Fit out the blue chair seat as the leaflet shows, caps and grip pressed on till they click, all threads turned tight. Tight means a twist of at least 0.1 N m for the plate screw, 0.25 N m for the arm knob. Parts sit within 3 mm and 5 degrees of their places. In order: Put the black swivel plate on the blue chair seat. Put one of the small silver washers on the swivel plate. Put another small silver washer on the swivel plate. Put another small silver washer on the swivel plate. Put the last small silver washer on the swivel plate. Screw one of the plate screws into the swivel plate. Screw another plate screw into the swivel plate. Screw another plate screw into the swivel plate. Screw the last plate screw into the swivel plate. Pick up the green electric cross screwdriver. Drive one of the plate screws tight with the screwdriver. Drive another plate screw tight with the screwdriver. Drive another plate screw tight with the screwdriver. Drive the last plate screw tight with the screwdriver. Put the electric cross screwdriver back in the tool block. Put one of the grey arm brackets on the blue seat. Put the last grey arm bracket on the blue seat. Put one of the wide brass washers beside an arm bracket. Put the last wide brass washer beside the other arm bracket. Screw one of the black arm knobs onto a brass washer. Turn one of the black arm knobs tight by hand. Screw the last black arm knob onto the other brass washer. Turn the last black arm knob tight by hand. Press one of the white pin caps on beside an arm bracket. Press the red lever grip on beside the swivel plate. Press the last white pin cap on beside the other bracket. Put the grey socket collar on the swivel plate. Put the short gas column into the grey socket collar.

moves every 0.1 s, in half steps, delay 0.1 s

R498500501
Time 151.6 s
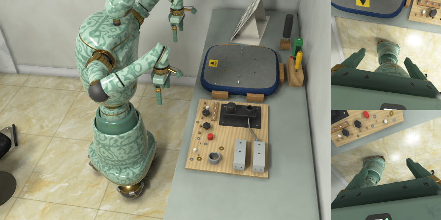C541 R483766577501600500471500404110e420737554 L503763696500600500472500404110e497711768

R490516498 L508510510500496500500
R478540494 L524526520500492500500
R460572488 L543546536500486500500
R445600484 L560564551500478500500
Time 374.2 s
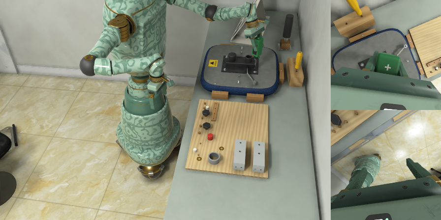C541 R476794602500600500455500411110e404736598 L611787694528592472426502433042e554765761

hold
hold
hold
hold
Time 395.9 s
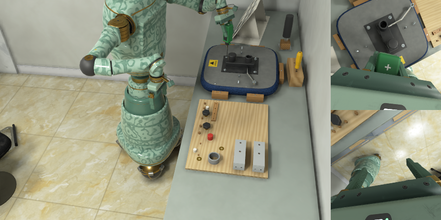C541 R476794602500600500455500411110e404736598 L576787733527591468423500436042e543777809

L501496503503494499500
L501492503
L501482503
L501472503
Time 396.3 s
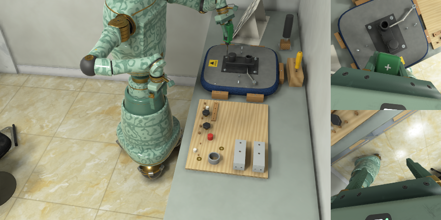C541 R476794602500600500455500411110e404736598 L576787734528591470425501434042e544776809

L503464499
L514462496
L548464489500502500500e521484469
L582470482500504500500e524494449
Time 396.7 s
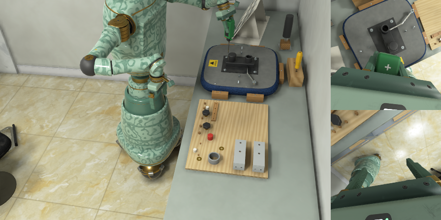C541 R476794602500600500455500411110e404736598 L579780733528591470425502434042e548770808

L605482477e523502429
L619492476498504499500e521504416
L621502475499504497500
L612508478501504498500
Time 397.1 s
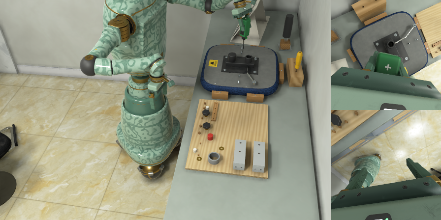C541 R476794602500600500455500411110e404736598 L602777728526591469422500437042e552770794

L582518484
L550526490
L522520497
hold
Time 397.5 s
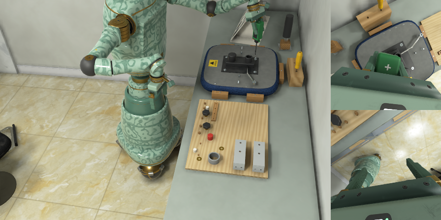C541 R476794602500600500455500411110e404736598 L618781725526591469422501438042e555768781

L497498501501502498500
hold
L498498499500500500500
L500500500
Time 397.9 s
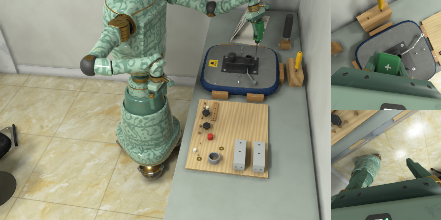C541 R476794602500600500455500411110e404736598 L618782725526591469421502439042e555768781

L500508500497500501500
L498516499
L497516501499500502500
L498512499
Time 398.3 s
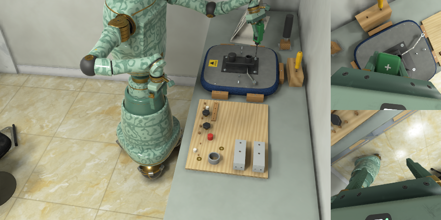C541 R476794602500600500455500411110e404736598 L618785724526591468421501438042e554769781

hold
hold
L499498502
hold
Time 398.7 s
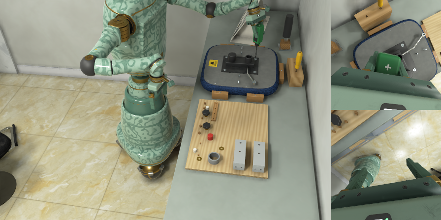C541 R476794602500600500455500411110e404736598 L618786724525591468421500438042e554770781

hold
L497502501
L497506501
L499510502
hold
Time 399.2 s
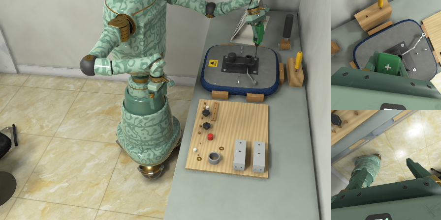C541 R476794602500600500455500411110e404736598 L618786724526591468421501438042e554770781

L500512500
hold
hold
hold
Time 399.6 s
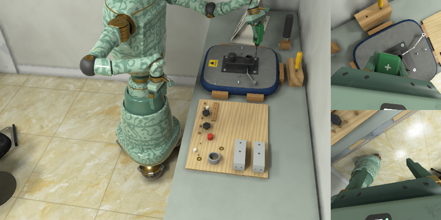C541 R476794602500600500455500411110e404736598 L618786724526591468421501438042e553770781

hold
hold
hold
hold
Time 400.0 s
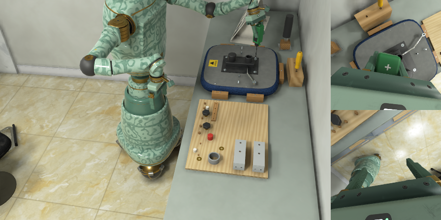C541 R476794602500600500455500411110e404736598 L618786724526591468421501438042e553770781

L500512500
hold
hold
hold
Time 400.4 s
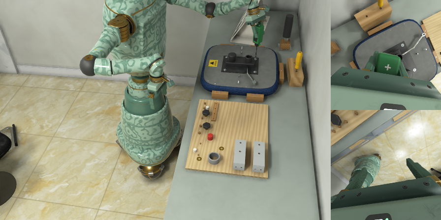C541 R476794602500600500455500411110e404736598 L618786724526591468421501438042e553771781

hold
L500512500500502500500
hold
hold
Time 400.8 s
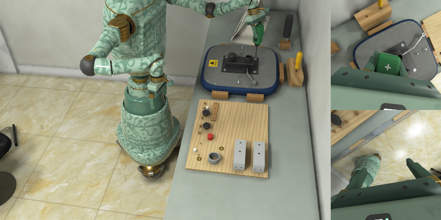C541 R476794602500600500455500411110e404736598 L618786724526591468421501439042e553771781

hold
hold
hold
hold
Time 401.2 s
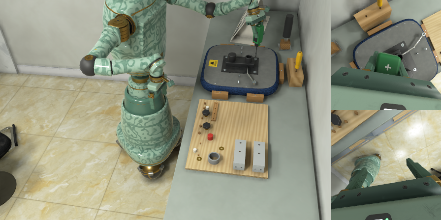C541 R476794602500600500455500411110e404736598 L618786724526591468421501439042e553771781

hold
L500512500
hold
hold
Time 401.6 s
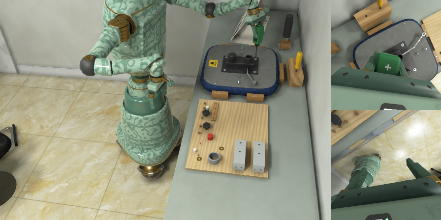C541 R476794602500600500455500411110e404736598 L618787724526591468421501439042e553771781

hold
hold
hold
hold
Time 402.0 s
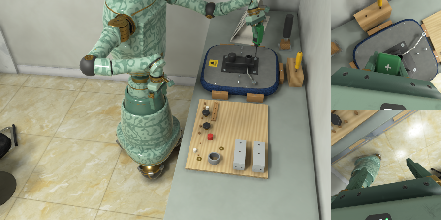C541 R476794602500600500455500411110e404736598 L618787724526591467421501439042e553771781

L500512500
L500512500502502501500
hold
hold
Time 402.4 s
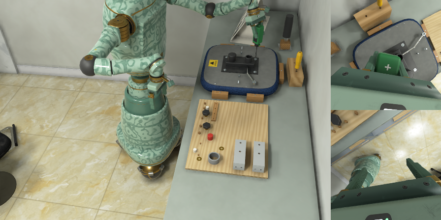C541 R476794602500600500455500411110e404736598 L618787724526591468420501440042e553771781

hold
hold
hold
hold
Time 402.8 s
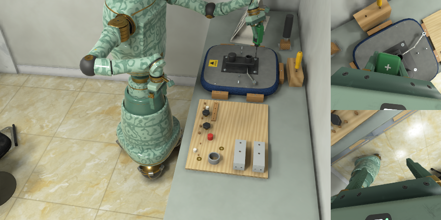C541 R476794602500600500455500411110e404736598 L618787724525591468420501440042e553771781

L499510502
hold
L499512502
hold
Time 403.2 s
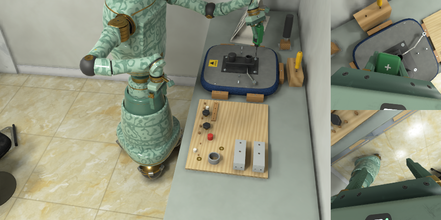C541 R476794602500600500455500411110e404736598 L618787724526591468420501439042e553771782

hold
hold
L500512500502504501500
hold
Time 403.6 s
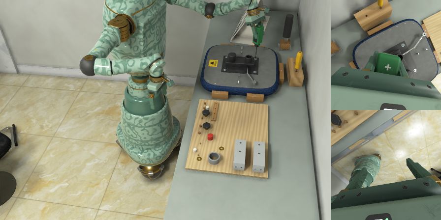C541 R476794602500600500455500411110e404736598 L618787725526591468421501438042e553771782

hold
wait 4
L500510500
hold
L500512500
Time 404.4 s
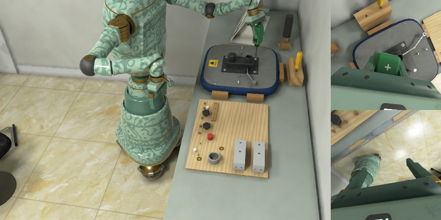C541 R476794602500600500455500411110e404736598 L618787724526591468421501439042e553771782

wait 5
L501506503502498501500
L501502503502494501500
L501498503
L499492502
